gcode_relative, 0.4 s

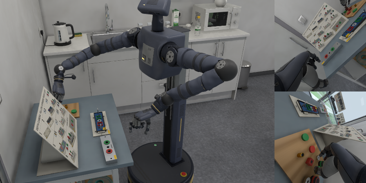R 651 -259 71, 42 0 -91, 3 100 1, 22, tips 15 21 124, 15 72 125, 7 44 74, -10 40 66, -22 39 60. L 379 329 122, 31 10 -94, -90 36 -26, 43, tips 15 -7 124, 15 -86 125, 6 -43 75, -10 -40 66, -21 -39 60. Base. Camera 873 1213 897, -43 -77 -48, -87 50 -2

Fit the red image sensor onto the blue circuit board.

T1 G91 G1 X2.7 Y-2.6 Z-10.4 A-0.3 B-0.1 C1.3 S21.7
T2 G91 G1 X0.0 Y0.0 Z0.0 A0.0 B0.0 C0.0 S42.7
